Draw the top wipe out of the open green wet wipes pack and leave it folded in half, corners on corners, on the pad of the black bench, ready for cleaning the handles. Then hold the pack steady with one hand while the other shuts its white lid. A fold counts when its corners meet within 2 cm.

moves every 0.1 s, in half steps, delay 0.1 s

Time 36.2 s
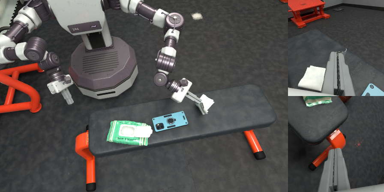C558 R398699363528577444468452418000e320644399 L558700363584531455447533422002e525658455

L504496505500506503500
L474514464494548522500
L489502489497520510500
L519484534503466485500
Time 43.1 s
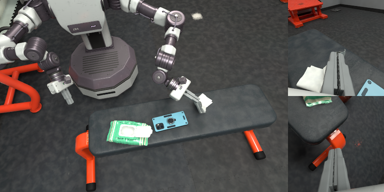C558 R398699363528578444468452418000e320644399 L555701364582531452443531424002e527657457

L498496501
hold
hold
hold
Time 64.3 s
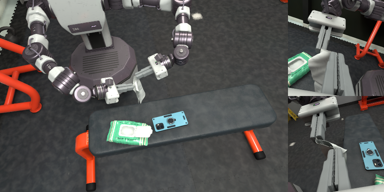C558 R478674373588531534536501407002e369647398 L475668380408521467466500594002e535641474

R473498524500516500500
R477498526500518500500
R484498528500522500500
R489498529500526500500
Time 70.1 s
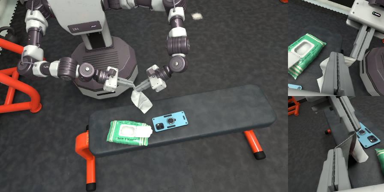C558 R476688383588548500500500400002e354663397 L474684371417553480477500597002e524628454

R444544493500502516500 L453542491504504476500
R442542494500500516500 L451542493504504476500
R442540494500500516500 L453542491504502479500
R442540494501500514500 L453538491502502480500
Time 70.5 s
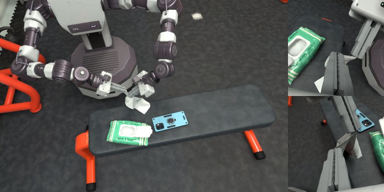C558 R465697381582557499499500400002e347663397 L465693369427566485480500598002e518625446

R441540493501502514500 L451538490502502480500
R442540494501502514500 L450536491502502480500
R445538495500502516500 L455534492502502480500
R452532497500500516500 L464528493502502483500
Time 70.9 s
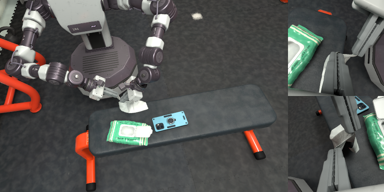C558 R453705379576564498497500400002e340663397 L455702368436576489482500598002e511624439

R470518501 L478516494
hold
R495500504501500502500
R498500504
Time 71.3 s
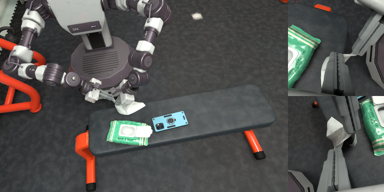C558 R447709378572569497496500400002e337663397 L449706367442581491484499599002e506624434

hold
R498500504
hold
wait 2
R505490503500496497500 L511482501498498507500
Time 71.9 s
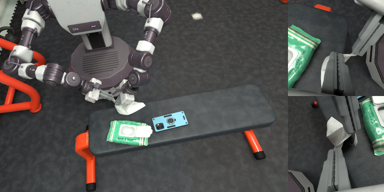C558 R447709378572569497496500400002e337663397 L449706367442581491484499599002e506624434

R514480502501494492500 L523466507495498516500
R527468499500492484500 L537450512493496526500
R535460496502490480500 L544440517493496533500
R539454492501488479500 L545436518493496536500
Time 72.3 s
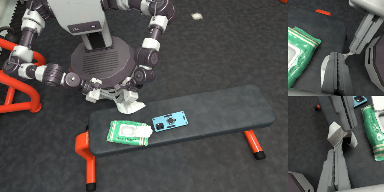C558 R450706377576565500499500400002e338663397 L453701368435575488482500598002e512625440

R544450491500488477500 L546434523492498539500
R546448500500490477500 L543438530492498539500
R543448512501492479500 L542446538493498536500
R537450532501496482500e508504501 L538454549493500531500
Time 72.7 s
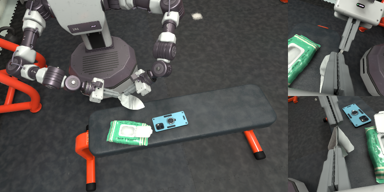C558 R459697376584553507507501400002e342664397 L462689373418555483480500598002e523631452

R533456545500498484500e504508502 L536462559494500528500
R530458555502498486500e505514503 L530466565494502528500
R529466556502498486500 L530476565495502526500
R525490552501498489500 L527498557497502525500
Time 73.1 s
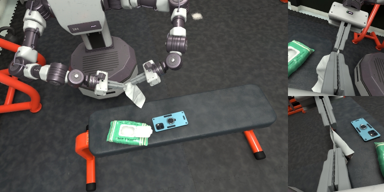C558 R466688384589544509510500400002e344665397 L469681384409537480479501598002e532637466

R522518541501500492500 L523524546497500522500
R514548525501500494500 L514550527496500518500
R507562512 L507562512499500511500
R502562496500502500500 L503562495504500505500
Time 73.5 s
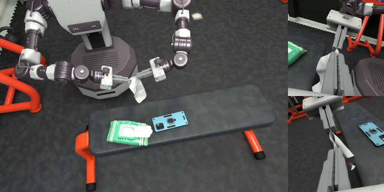C558 R471691392592538510510500401002e345673399 L474685393404521480479500598002e536646475

R502550486501506504500 L503552485510498503500
R502534476499512508500 L504538476522494498500
R501522472499516511500 L505528471533492497500
R499512466500518513500 L504518464538492493500
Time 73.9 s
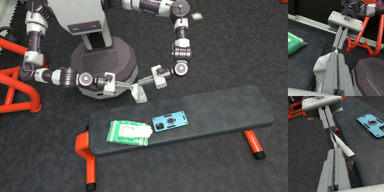C558 R472702390591540506507501400002e346678401 L475696390404520480478492597002e534652471

R500510462500518513500 L505518461538494493500
R500510462500518513500 L506516459538492493500
R500512462500518513500 L506518462539492495500
R500512464500518513500 L506520465538490493500
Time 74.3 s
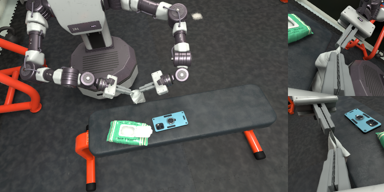C558 R472705382587548495494501400002e349675400 L477700382406529482472467590002e530651461

R500512467501518514500 L504520466537490492500
R498510468502518516500 L504520469535488490500
R498508471504518515500 L503524472535486490500
R499510473504518515500 L503526472535486490500
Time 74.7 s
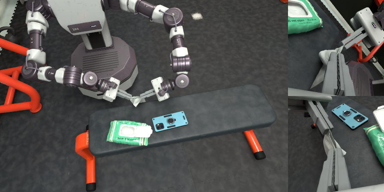C558 R472707375581557486482501402002e354672399 L478705375409538484464447577002e524649451

R500512474504518515500 L505526474535486490500
R502510476502518516500 L504526476535486490500e464498457
R502510480504518515500 L504528479535486490500
R502512480504518515500 L502528480534484489500
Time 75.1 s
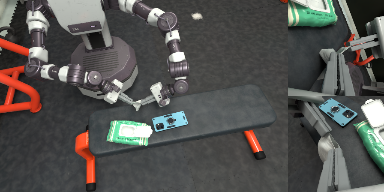C558 R473710370573565478470501405002e361668399 L479711370413547486454432557002e517649443

R502516480504518515500 L501530479534482489500
R505516484505516516500 L502532480533482490500
R505516486507516515500 L501534482533482490500
R507516489507516515500 L500536484533480490500
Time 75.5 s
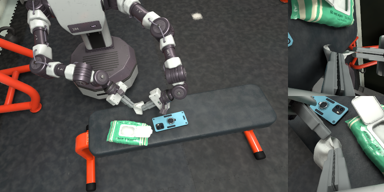C558 R474713366562573472459500409002e370664400 L480717365418556489444425534002e509650435

R508516491505516513500 L500534487531480491500
R508512491504514512500 L501528492525484493500
R505508493503510508500 L501520494518488494500
R500502497502506503500 L499510498509494495500
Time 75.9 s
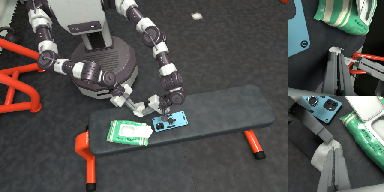C558 R476717363551580470449500414002e380660403 L480724362423563492437423509002e500655428

L498502501503498498500
hold
hold
R500496503
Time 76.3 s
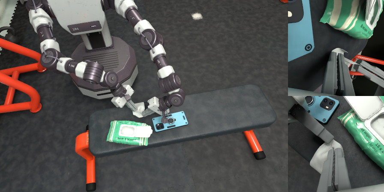C558 R476718363549581469447500415002e383659403 L480725361424564492435424504002e497656427

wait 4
R502506503503506498500
R508518507508514494500
R512528506514524492500
R510530503517528489500
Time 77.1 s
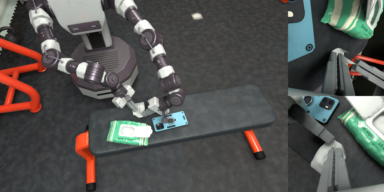C558 R477720363549581469443503418002e384661404 L480726361424565492435424504002e497656427

R507526499517528489500
R505520496513524490500
R499514493509516493500
R496512488506510495500
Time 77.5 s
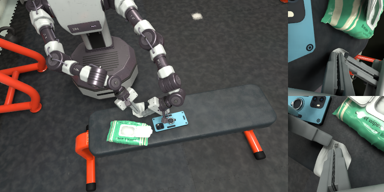C558 R479726363549581469430516431002e386666407 L480726361424565492435424504002e497656427

R492506486503506498500
R490504485
R488502484
R488502484 L497498502
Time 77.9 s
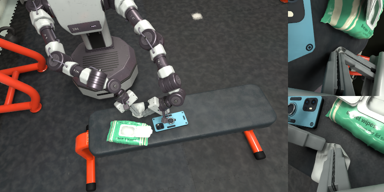C558 R478728360550581469427520435002e386667407 L480726361424565492435424504002e497656427

hold
R495500497
hold
hold
hold
